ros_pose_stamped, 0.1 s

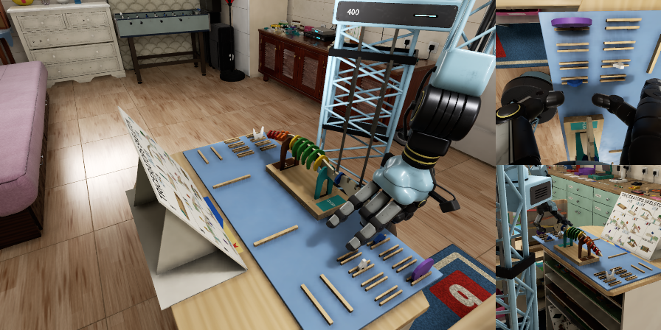R 691 177 860, 1 -11 -99, 77 -63 8, 44, tips 0 -35 158, 30 117 163, 0 32 160, -30 125 157. Base. Camera 1263 130 1348, -74 -38 -56, -46 89 -1
pose: {position: {x: 0.6913, y: 0.1766, z: 0.8600}, orientation: {x: 0.903, y: 0.427, z: -0.019, w: 0.053}}
gripper: {position: 0.0440}
thumb: {thumb_x: 0.0000, thumb_y: -0.0348, thumb_z: 0.1579}
index: {index_x: 0.0303, index_y: 0.1175, index_z: 0.1632}
middle: {middle_x: 0.0000, middle_y: 0.0324, middle_z: 0.1598}
ring: {ring_x: -0.0303, ring_y: 0.1246, ring_z: 0.1569}
base: {forward: 0.0000, left: 0.0000, turn_left: 0.000}

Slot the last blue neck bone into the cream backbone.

pose: {position: {x: 0.6935, y: 0.1771, z: 0.8334}, orientation: {x: 0.903, y: 0.427, z: -0.015, w: 0.055}}
gripper: {position: 0.0439}
thumb: {thumb_x: 0.0000, thumb_y: -0.0350, thumb_z: 0.1579}
index: {index_x: 0.0303, index_y: 0.1210, index_z: 0.1598}
middle: {middle_x: 0.0000, middle_y: 0.0325, middle_z: 0.1597}
ring: {ring_x: -0.0303, ring_y: 0.1245, ring_z: 0.1570}
